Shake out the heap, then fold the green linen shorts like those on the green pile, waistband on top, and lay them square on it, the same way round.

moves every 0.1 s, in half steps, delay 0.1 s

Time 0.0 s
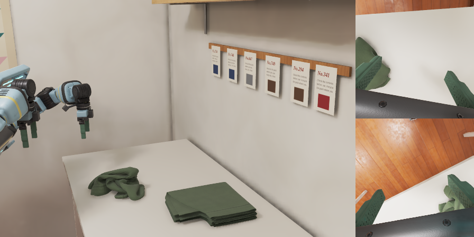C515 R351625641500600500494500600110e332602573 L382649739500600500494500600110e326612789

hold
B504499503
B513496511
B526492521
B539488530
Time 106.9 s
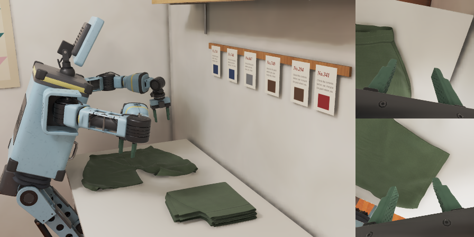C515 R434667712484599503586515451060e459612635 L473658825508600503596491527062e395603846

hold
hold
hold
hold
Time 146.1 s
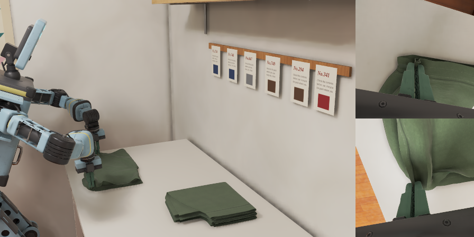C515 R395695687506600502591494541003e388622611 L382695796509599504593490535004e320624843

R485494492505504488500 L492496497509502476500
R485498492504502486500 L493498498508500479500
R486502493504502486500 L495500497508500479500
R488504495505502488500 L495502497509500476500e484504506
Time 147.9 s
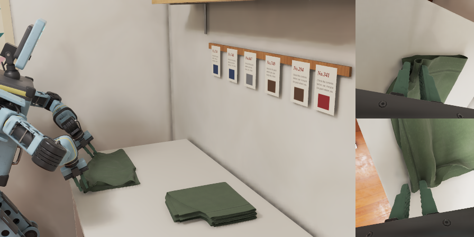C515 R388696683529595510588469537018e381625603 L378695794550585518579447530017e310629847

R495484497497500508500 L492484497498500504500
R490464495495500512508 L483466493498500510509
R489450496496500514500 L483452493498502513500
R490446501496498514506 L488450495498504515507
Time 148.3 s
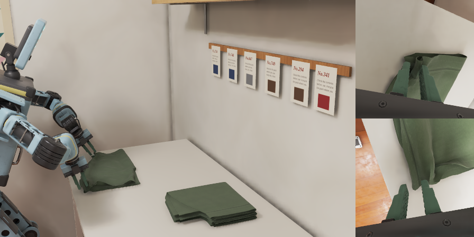C515 R387692683524597509589474537026e381623603 L377692793547587518581450531025e310628848

R494448511496492511500 L497452500497508518500
R497452518497484505504 L505456503500514518503
R500456527495480504500e528482529 L512460505502520517500e515460502
R499460535494476502503e534484539 L515464505502524517503e515460502
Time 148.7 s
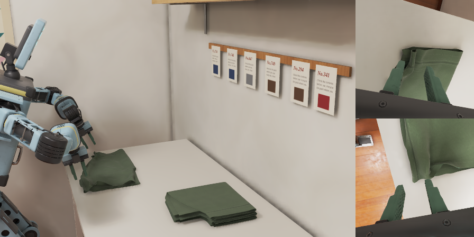C515 R386681685517598507588482543036e384618604 L376681793537592514588461525035e312620849

R500464540493472501500e537488545 L518468505502528517500
R500466543493470501500 L519470507503532516503
R500468548494468500500 L521472508505532517500
R498472549494468500504 L522474510506532516500
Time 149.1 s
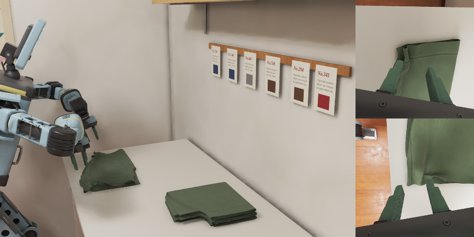C515 R386672693514599506578485561039e391615614 L379674794527596509596472505041e315613849

R500476548494468500500 L522478510503532513500
R500478548496470501503 L522482510503532513505
R498480547496472501500 L521482508503530513500
R497484545497474500503 L518484508502528511503
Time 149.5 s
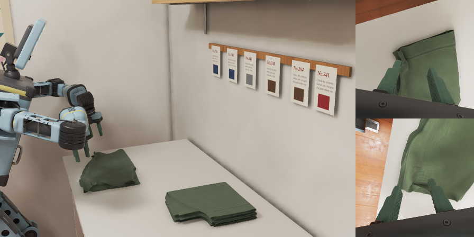C515 R385667704513599505561488579046e398613626 L384669797518598507597483480046e319609847

R496486544496474498500 L519486510501528510500
R496486544496474498500 L519486510501528510500
R497486548497474500500 L519486510501528510500
R495488549497476500505e514484552 L519488510499528511505
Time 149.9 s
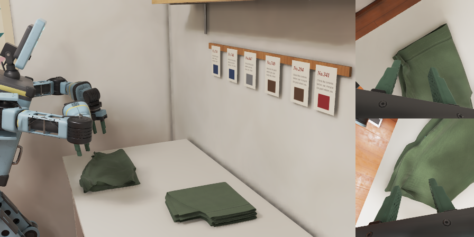C515 R384663714513599504544491590049e402612638 L388666799511599505591492460049e323606845

R495488549497476500500 L519488510498528510500
R495488549497474500500 L518488511498528510500
R495490552497474500500 L519488510498528510500
R494492553496476498504 L521492511497528508504e518488487
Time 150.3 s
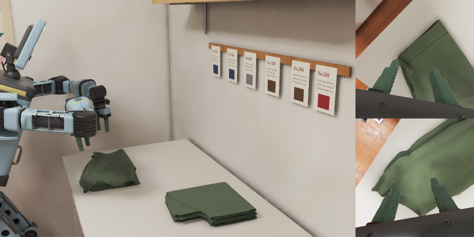C515 R383660724512599504525493596054e404609650 L392663801504600502581498441054e326605843

R492492555497476497500 L521494511497528508500
R494492556499474498500 L519492513497528508500
R494494556497474500500 L521494511497530508500
R494496556499476498503 L521496511495530507500
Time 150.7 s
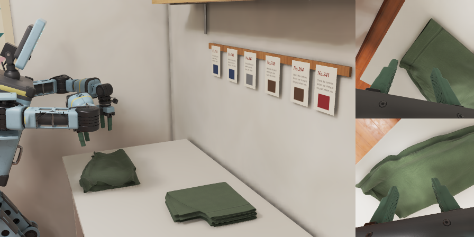C515 R382659737513599504506495600058e405607663 L397661803497600499566501425058e330603840

R494498545499480498500 L516498510497524505500
R497498532499486498500 L511500509498516504503
R497500518 L505500503498508501500
R500500506
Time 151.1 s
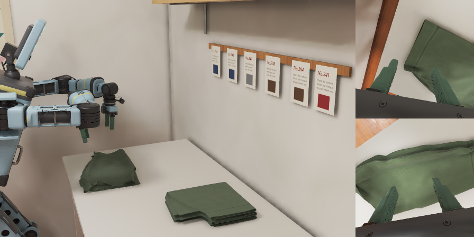C515 R381658746513599504491497600061e403607673 L401660806492600498551502414060e334604837

hold
hold
hold
hold
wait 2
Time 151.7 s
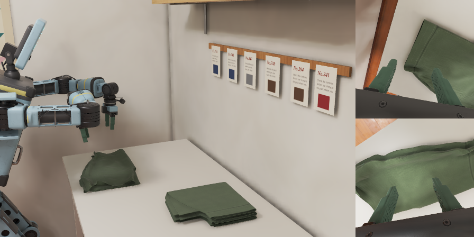C515 R381658747513599505491497600061e403607673 L401661806492600497551502414061e334604837

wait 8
B503502500
B511509500
B520517500
B527523500
L504504507 B529525501
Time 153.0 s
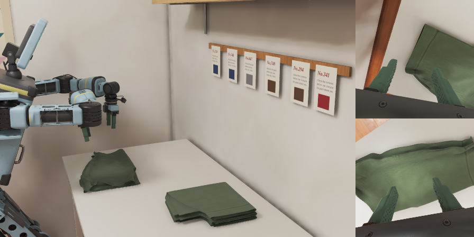C515 R383658751513599505491496599061e406607678 L403660810492600498551502414061e336604842

B525522501
B516514500
hold
hold
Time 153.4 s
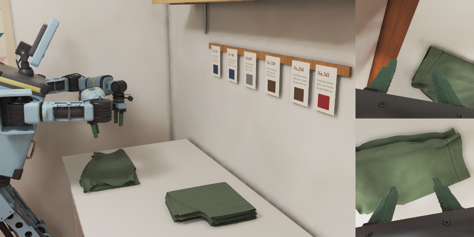C515 R391658766513599504491497600061e413607691 L411661824492600497551501414061e343604854

hold
hold
hold
hold
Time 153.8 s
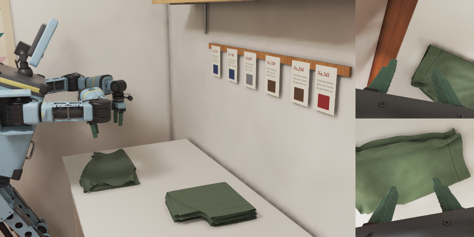C515 R390658764513599505491497599061e413607690 L410660822492600497551502414061e343604854

hold
R496510511499498498500 L500508494498502501500
R495522528496494498500 L501522489496504501500
R493534546494490500500 L504536483493506501500
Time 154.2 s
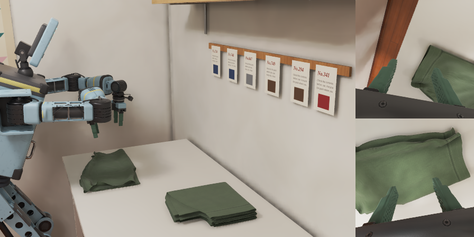C515 R390659765514599504490497599061e412607692 L410661822492600497550502414061e343604854

R491542556493488498500 L504542478493508501500
R491548559493486498500 L504544475493508501500
R489548557493486498500 L504544475492508499500
R489546560493486498500 L503544476490510501500
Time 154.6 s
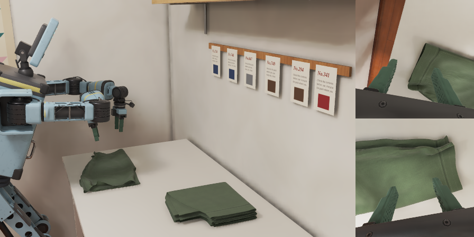C515 R388668777514599500481502598061e408610704 L411670818491599492546497411061e345609852

R489546560493486498500 L503546476490510501500
R489546560493488498500 L504546475491508502500
R491544559493488498500 L504542475493508501500
R491538548495488497500 L503534482494506500500e506514489
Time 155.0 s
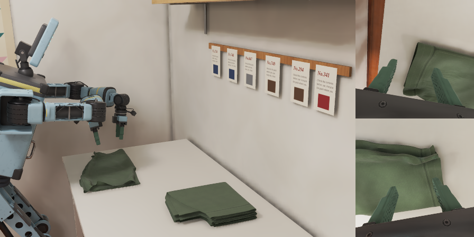C515 R385678790516599496472509596061e400615719 L412680812489598486539491409061e347616849

R495526534497492497500 L502524487494504500500
R496512517 L502512493
R498504504
R500500500500500500500 L500500500
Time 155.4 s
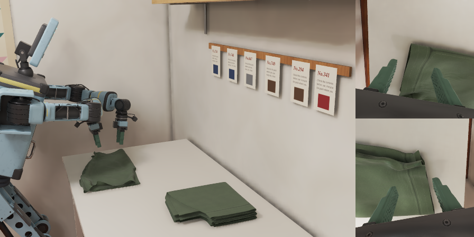C515 R384684798517598493466512593061e394617727 L412685809488598482536488408061e348619847

hold
hold
R503508500 L500508497
R506520500 L500518494
